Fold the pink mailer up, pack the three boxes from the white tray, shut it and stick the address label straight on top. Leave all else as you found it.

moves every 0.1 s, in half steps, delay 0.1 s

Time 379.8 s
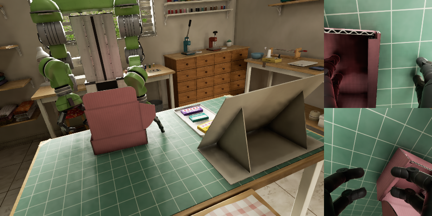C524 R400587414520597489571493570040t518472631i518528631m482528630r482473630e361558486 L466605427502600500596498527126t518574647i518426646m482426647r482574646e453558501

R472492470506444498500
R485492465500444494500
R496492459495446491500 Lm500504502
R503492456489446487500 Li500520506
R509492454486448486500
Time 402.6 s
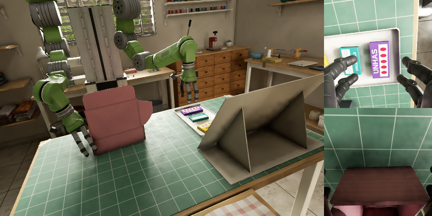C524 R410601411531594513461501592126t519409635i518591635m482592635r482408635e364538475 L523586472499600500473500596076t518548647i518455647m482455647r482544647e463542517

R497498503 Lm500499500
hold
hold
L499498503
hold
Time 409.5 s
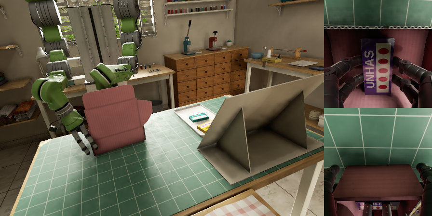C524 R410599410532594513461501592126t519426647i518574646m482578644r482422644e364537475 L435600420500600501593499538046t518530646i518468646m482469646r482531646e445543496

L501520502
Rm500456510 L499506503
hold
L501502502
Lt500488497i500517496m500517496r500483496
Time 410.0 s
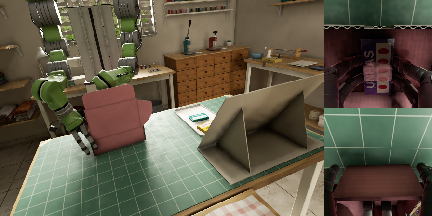C524 R410599410532594513461501592126t519426647i518574646m482578644r482422644e364537475 L435605420500600500593500538046t518530646i518468646m482469646r482531646e445544497

Rm500457510 Lt500495499i500507499m500507499r500493499
Rr500545509 Lt500501500i500499500m500499500r500501500
Lt500501500r500501500
Lt500501500i500498500m500498500r500501500
Rm500458511 Lt500502500i500498500m500498500r500502500
Lt500504500i500496500m500496500r500504500
Rr500543509 Lt500507500i500493500m500493500r500507500
Rr500542509 Lt500505500i500492500m500492500r500508500
Li500492500m500492500r500507500
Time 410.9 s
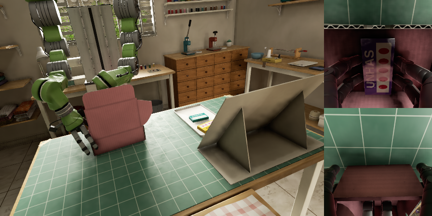C524 R410599410532594513461501592126t519426647i518574646m482580643r482424645e364537475 L435605420500600500593500538056t518536646i518464646m482465646r482536646e445544497

Rm500455511 Lr500505500
Rr500541510 L499482503i500496501m500496501
L499460503r500502501
Rm500455511r500540510 L500444500i500503500m500501500r500498500
Rm500455511 L500442500i500505500m500504500r500497500
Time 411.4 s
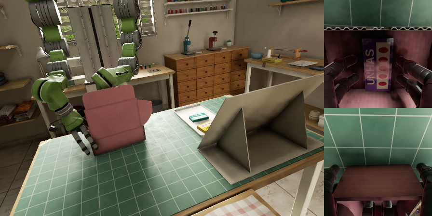C524 R410599410532594513461501592126t519426647i518574646m482580643r482423645e364537475 L435601421500600500593500538067t518539646i518456647m482457647r482543646e445543497

L500442500
Rr500542510 L503444501r500498500
L532460525
L568482554500498500500
Rm500455511 L591494569500492500500
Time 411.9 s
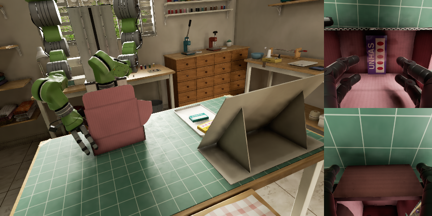C524 R410599410532594513461501592126t519426647i518574646m482580644r482422644e364537475 L438587422500600500593500538063t518539646i518460647m482460647r482540646e446540497

Rr500543510 L600496570502486499500
Rm500455510 L604498558502472499500
L609500544502456499500
Rm500455510 L613500536502444499500
L615500531502436499500
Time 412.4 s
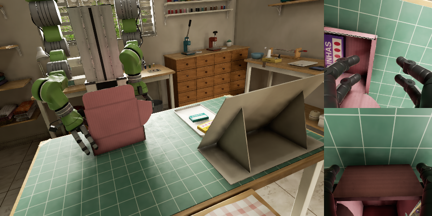C524 R410599410532594513461501592126t519426647i518574646m482578644r482422644e364537475 L464585438499600499583501556062t518539646i518460647m482461647r482540646e452542512

Rm500456510 L617502530501434497500
L616500528501432497500
Rr500544510 L616500528501432497500
L616500528501432497500
Rm500457510 L615502529501434497500
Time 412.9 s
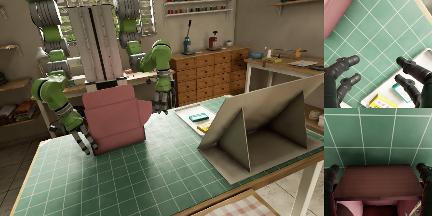C524 R410599410532594513461501592126t519426647i518574646m482578644r482422644e364537475 L492585445499600499543501590062t518539646i518460647m482461647r482540646e459543511

L617500530501434497500
L617500530501434497500
L612498528499434498500
L577498519499454498500
hold
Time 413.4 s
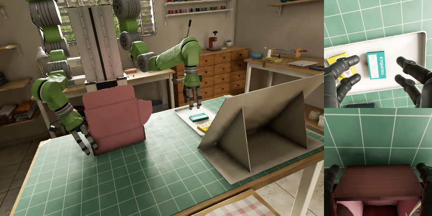C524 R410599410532594513461501592126t519426647i518574646m482578644r482422644e364537475 L525586453499600500477500597062t518539646i518460647m482461647r482540646e472542505

Rm500458511 L503500503
Rr500545510
hold
hold
Rm500456511
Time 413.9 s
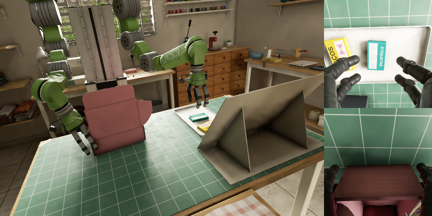C524 R410599410532594513461501592126t519426647i518574646m482580643r482422645e364537475 L529586454500600500469500595062t518539646i518460647m482461647r482540646e474542505

L499498498
Rm500455511
hold
L498500501
hold
Rm500454511r500545509 L499508503t500496500i500505500m500504500r500496500
L499530504500502500500t500495500m500505500r500495500
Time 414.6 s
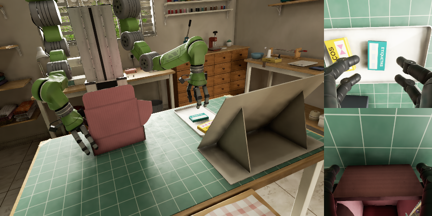C524 R410599410532594513461501592126t519426647i518574646m482580643r482422645e364537475 L529586454500600500469500595062t518539646i518460647m482461647r482539646e474542505

L502548506500504500500t500495500i500505500m500505500r500495500
L502554506500504500500t500498500
Rr500543509 L500550506t500493499i500511498m500510498r500490499
Rm500453511 L499544504t500499500i500502500m500502500r500499500
Rr500542509 L498536501r500500501
